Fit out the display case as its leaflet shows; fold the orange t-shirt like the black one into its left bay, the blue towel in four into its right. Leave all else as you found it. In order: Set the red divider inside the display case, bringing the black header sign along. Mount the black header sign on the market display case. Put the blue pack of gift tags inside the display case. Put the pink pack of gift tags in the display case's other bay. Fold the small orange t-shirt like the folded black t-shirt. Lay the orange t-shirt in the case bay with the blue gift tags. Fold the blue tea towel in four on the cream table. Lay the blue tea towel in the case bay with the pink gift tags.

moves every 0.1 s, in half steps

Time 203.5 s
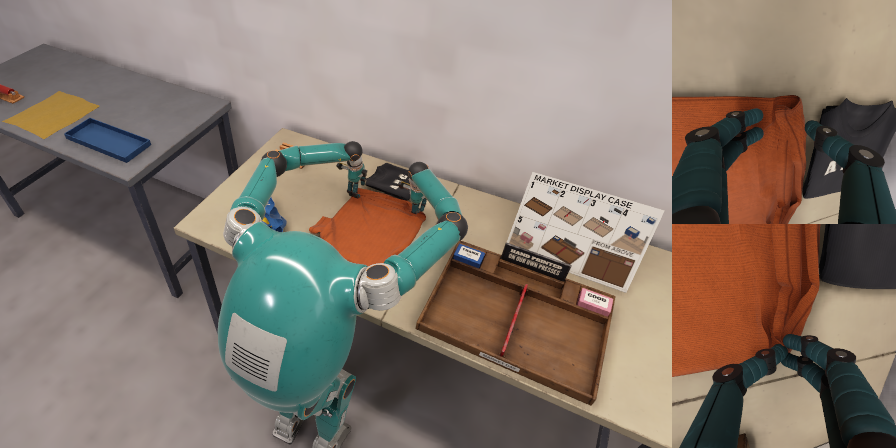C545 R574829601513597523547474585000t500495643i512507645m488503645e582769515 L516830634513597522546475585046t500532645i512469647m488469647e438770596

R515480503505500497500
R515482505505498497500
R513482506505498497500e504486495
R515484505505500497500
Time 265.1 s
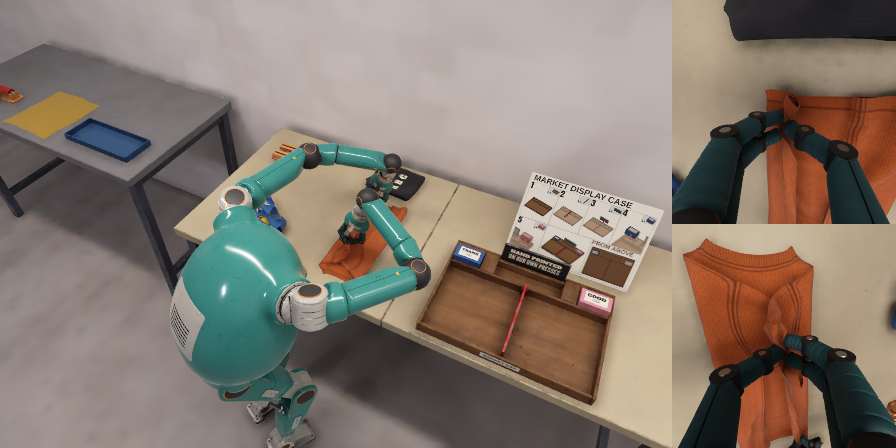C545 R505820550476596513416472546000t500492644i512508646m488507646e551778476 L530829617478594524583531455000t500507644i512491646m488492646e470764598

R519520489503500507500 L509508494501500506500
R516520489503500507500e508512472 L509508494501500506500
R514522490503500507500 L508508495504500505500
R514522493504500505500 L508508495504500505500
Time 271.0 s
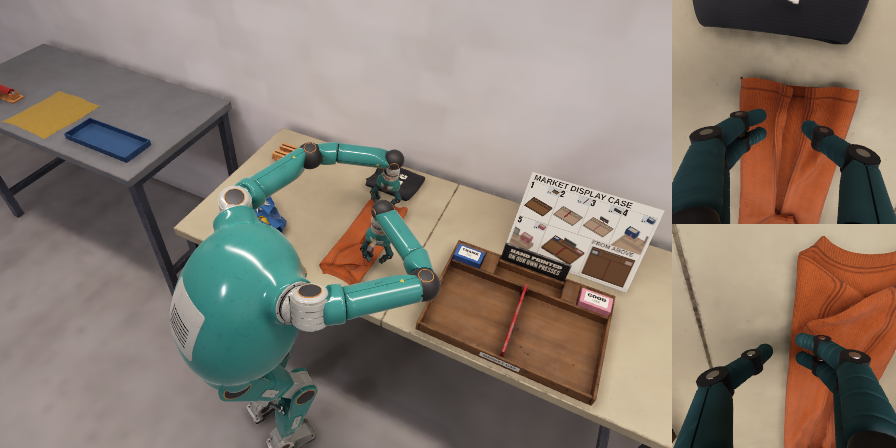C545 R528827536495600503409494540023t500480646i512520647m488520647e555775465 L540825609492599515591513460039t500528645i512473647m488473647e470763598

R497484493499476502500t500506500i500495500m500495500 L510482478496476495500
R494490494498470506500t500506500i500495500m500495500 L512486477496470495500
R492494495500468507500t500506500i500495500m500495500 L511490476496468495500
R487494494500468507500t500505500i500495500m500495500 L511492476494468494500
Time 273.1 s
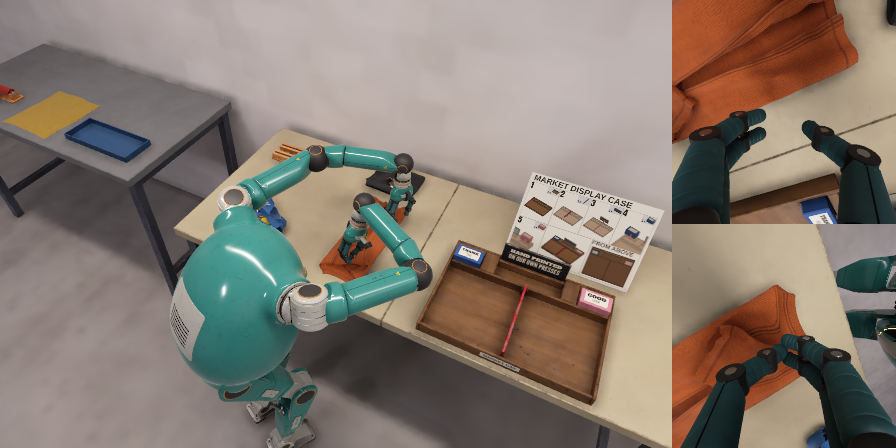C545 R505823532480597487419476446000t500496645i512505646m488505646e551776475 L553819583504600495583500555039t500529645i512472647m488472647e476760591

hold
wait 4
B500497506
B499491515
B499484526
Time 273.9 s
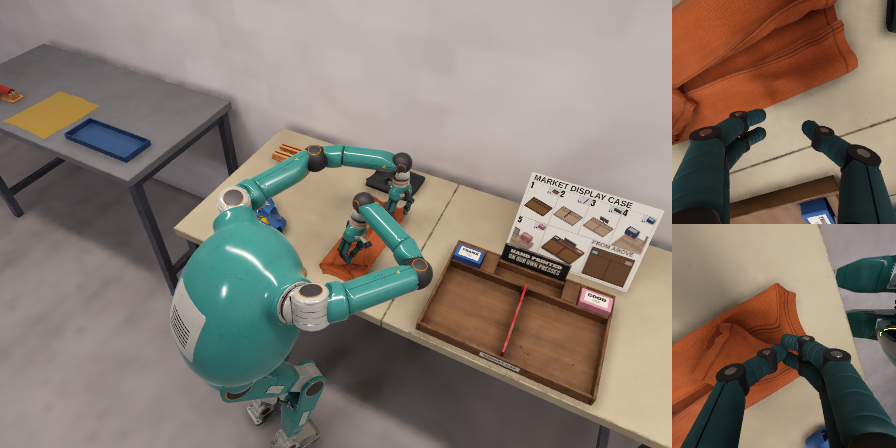C545 R504823533480597486420476445000t500496645i512505646m488505646e552776476 L551819584504600495582500557039t500529645i512472647m488472647e475760590

B499478535
L501500498 B499474544
B499470551
B499467556
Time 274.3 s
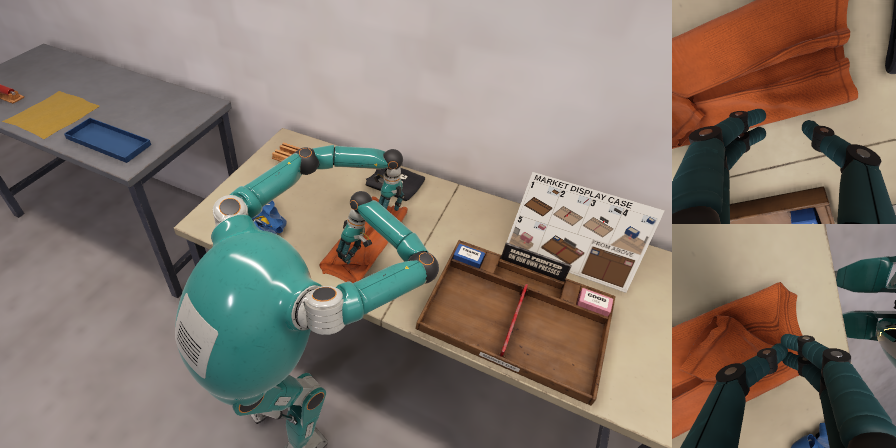C545 R503823533482597484428476435000t500496645i512505646m488505646e557776483 L543819590505600495574500567039t500529645i512472647m488472647e466760586

B499465558
B499465559
B499466558
B499468555
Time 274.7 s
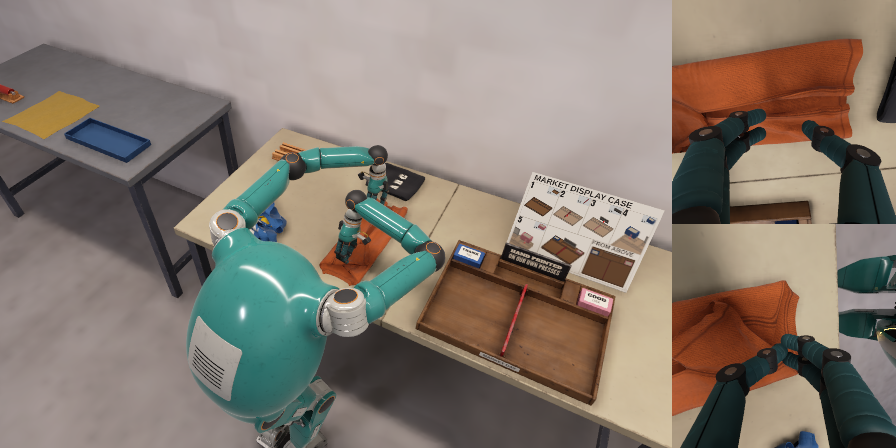C545 R501823532485597481440476423000t500496645i512505646m488505646e563776494 L530819596505600496561500579039t500529645i512472647m488472647e455760579

B499471549
B499475542
B499480533
B499486524
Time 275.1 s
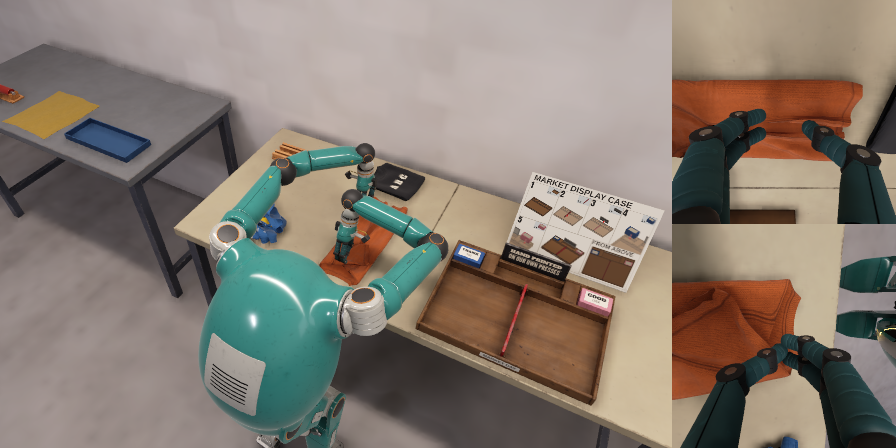C545 R500823532487597479451476416000t500496645i512505646m488505646e567776502 L521819599506600497551500586039t500529645i512472647m488472647e448760573

B499493513
hold
hold
hold
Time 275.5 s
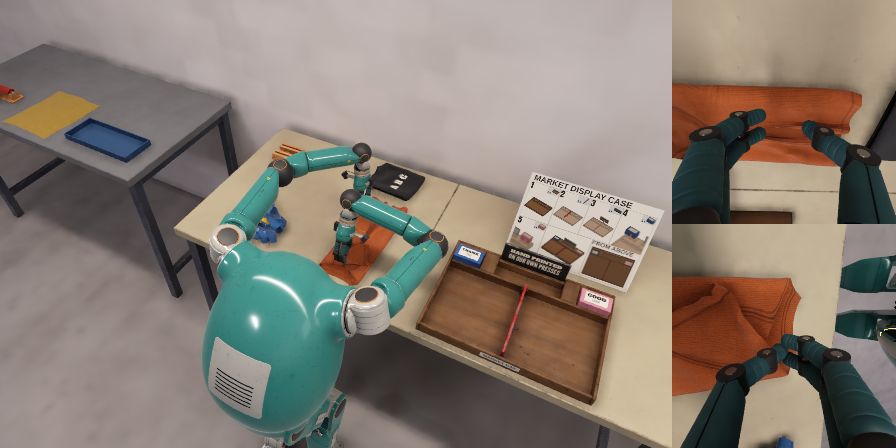C545 R499823532488597479453476415000t500496645i512505646m488505646e567776503 L518819599506600497549500587039t500529645i512472647m488472647e447760571

hold
hold
hold
hold
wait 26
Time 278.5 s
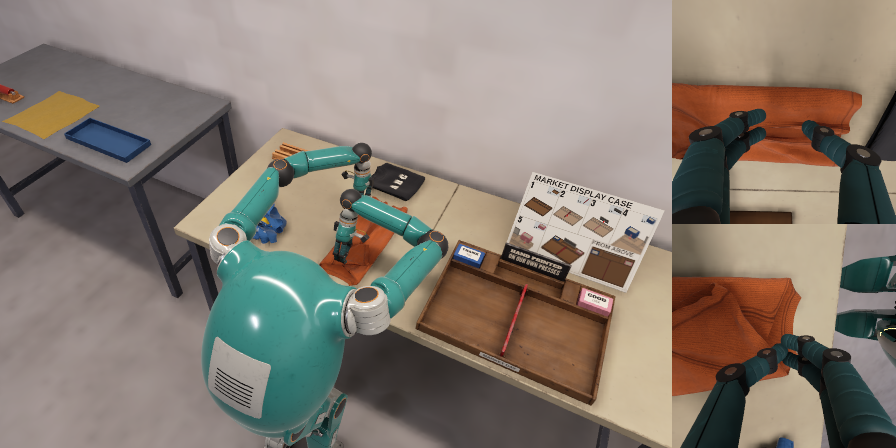C545 R499823532488597479453476415000t500496645i512505646m488505646e567776503 L519819599506600497549500587039t500529645i512472647m488472647e447760571

R500504500
R495520499505500497500
R491538496510498494500
R491540496512498493500
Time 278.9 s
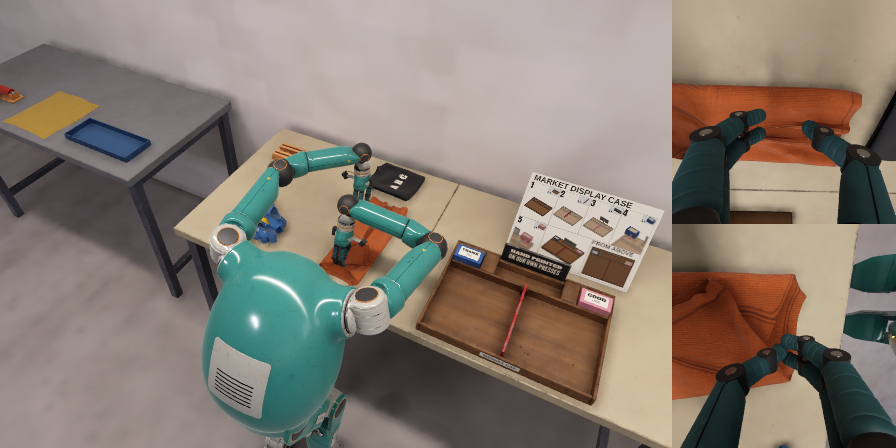C545 R498828532491598484453481414000t500496645i512505646m488505646e567778503 L519819599506600497549500587039t500529645i512472647m488472647e447760571

R495536499510500494500
R497530499507500496500
R499526498
R500522500
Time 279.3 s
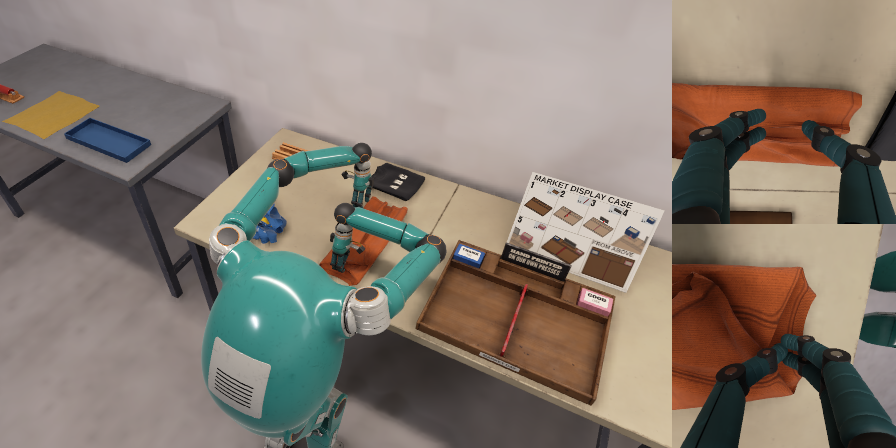C545 R498835532493599488453486413000t500496645i512505646m488505646e566781503 L519819599506600497549500587039t500529645i512472647m488472647e447760571

R500520500
R501514502
R500508500t500505499i500497499m500497499
R500504500t500508497i500494498m500494498
Rt500508496i500494497m500494497
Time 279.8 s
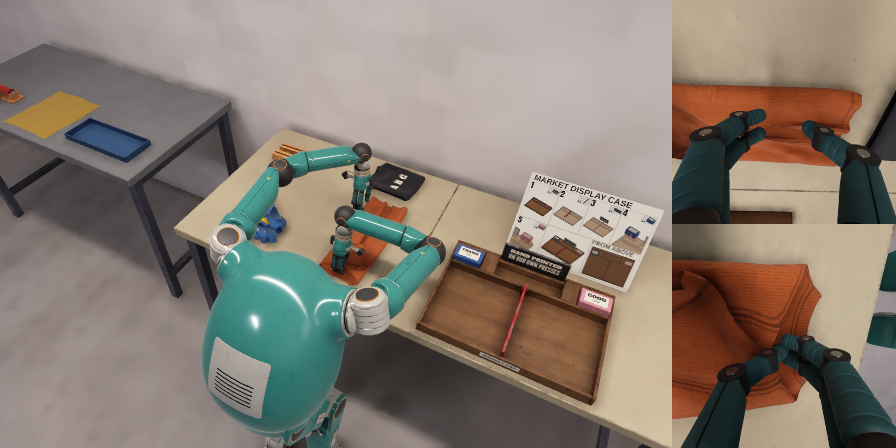C545 R498837532493599488453486413000t500497645i512505647m488505647e566783503 L519819599506600497549500587039t500529645i512472647m488472647e447760571

Ri500493497m500493497
hold
Rt500507497
R498502497
R493502488497500502500
R490502483495500503500
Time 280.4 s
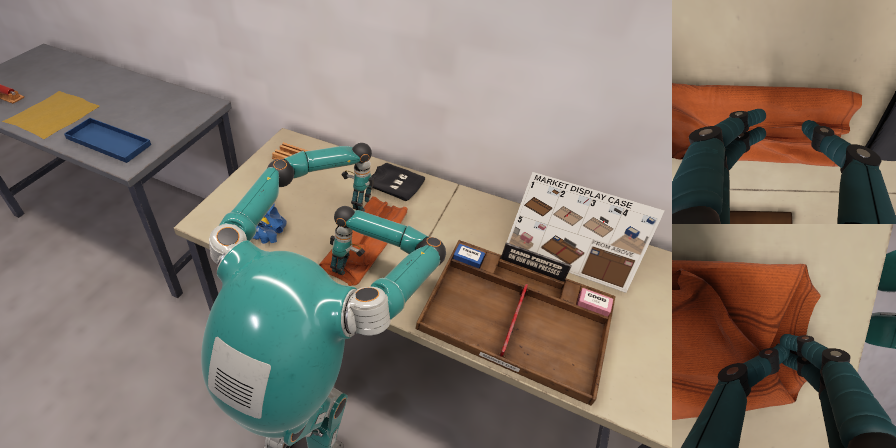C545 R497837531493599487453485413000t500498645i512504646m488504646e566783503 L519819599506600497549500587039t500529645i512472647m488472647e447760571

R489502481495500503500
R489502481495500503500
R488502479495500503500
R488502479495500503500
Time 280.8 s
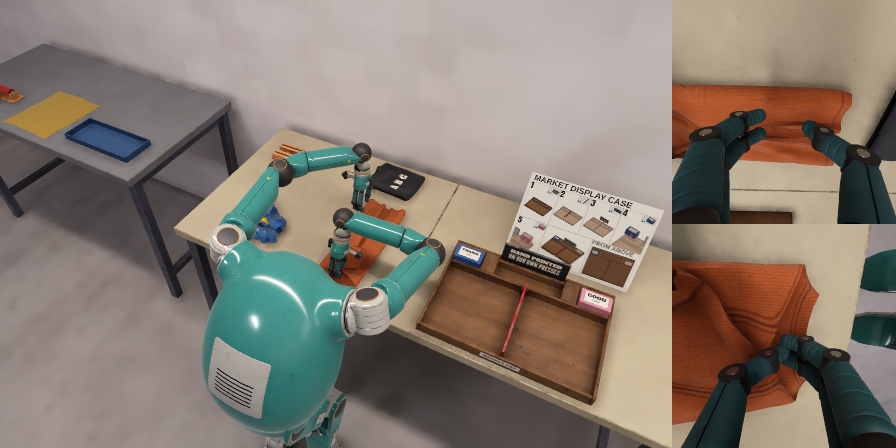C545 R495837527491598484453481414000t500498645i512504646m488504646e566785503 L519819599506600497549500587039t500529645i512472647m488472647e447760571

R489502481493500504500
R489502481493500504500
R489502481495500503500
R488502479495500503500
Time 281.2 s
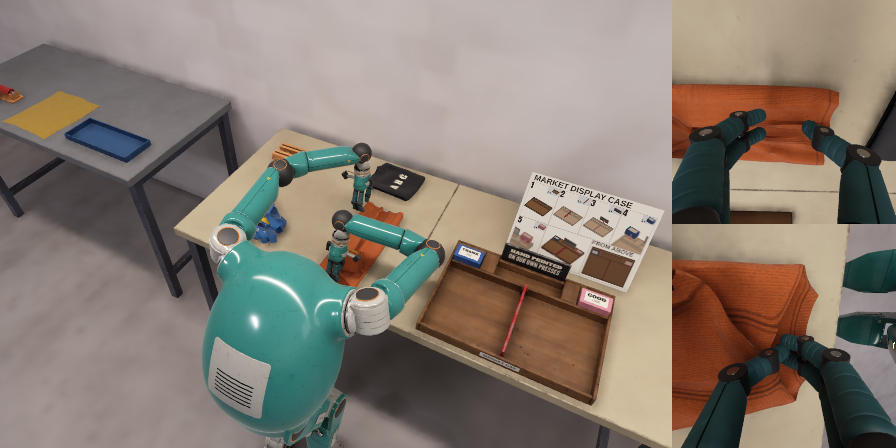C545 R493837523489597480453477415000t500498645i512504646m488504646e566786502 L519819599506600497549500587039t500529645i512472647m488472647e447760571

R488502479495500503500
R489502481495500503500
R489502481493500504500
R491502480493500504500
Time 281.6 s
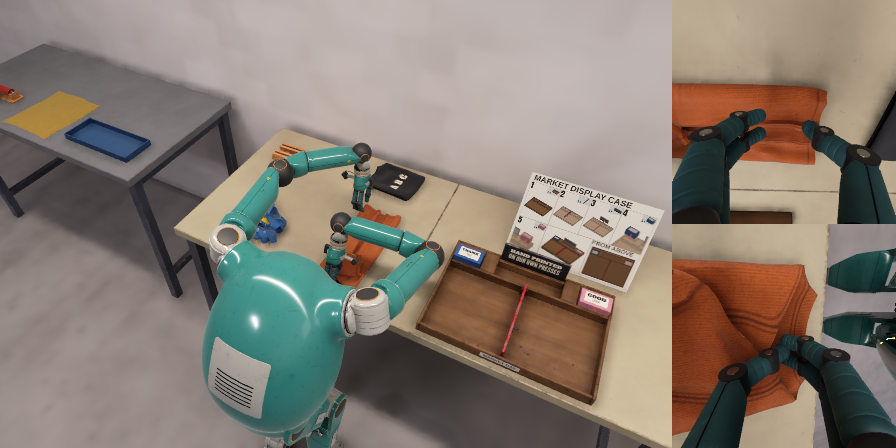C545 R491837519486596476454472416000t500498645i512504646m488504646e565787502 L519819599506600497549500587039t500529645i512472647m488472647e447760571

R491502480495500503500
R489502481495500503500
R489502481495500503500
R489502481495500503500e498500501
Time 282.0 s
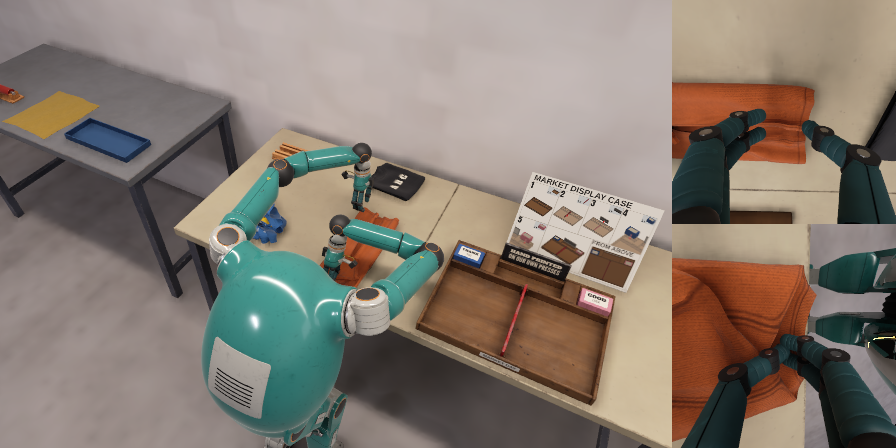C545 R488837514484595472454468417000t500498645i512504646m488504646e565789502 L519819599506600497549500587039t500529645i512472647m488472647e447760571

R488502479495500503500
R488502479495500503500
R489502481495500503500
R491502484495500503500
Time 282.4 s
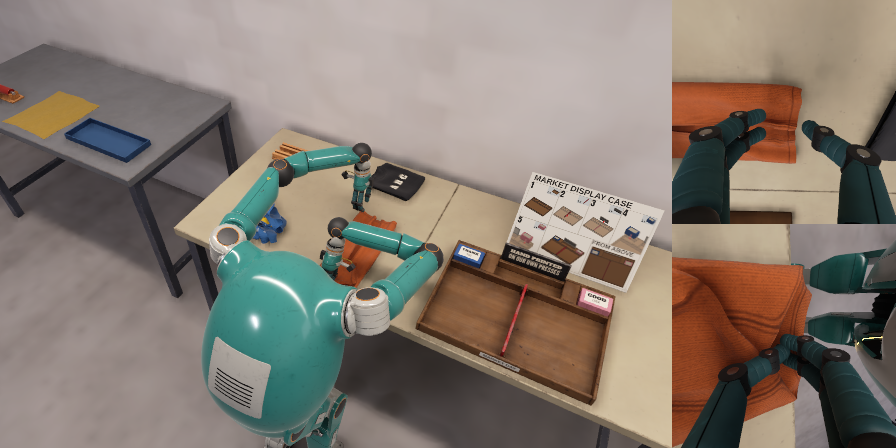C545 R486837510482593469455464418000t500498645i512504646m488504646e565789502 L519819599506600497549500587039t500529645i512472647m488472647e447760571

hold
hold
hold
hold
R501482502502498499500 L500502500t500502501i500498500m500498500
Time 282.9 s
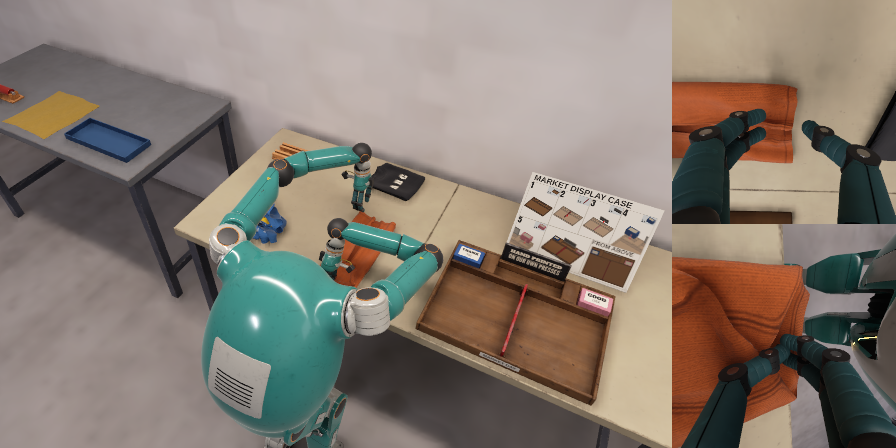C545 R486837509482593467455463419000t500498645i512504646m488504646e565790502 L519819599506600497549500587039t500529645i512472647m488472647e447760571

R505462504505498497500t500501499i500499499m500499499 L498504501t500502501
R508456509509500495500t500486501i500513501m500513501 L499506503t500502500
R512460514509500495500t500478500i500519500m500519500 L499506503499498498500
R519466521507500496500t500477501i500524501m500524501 L500506500
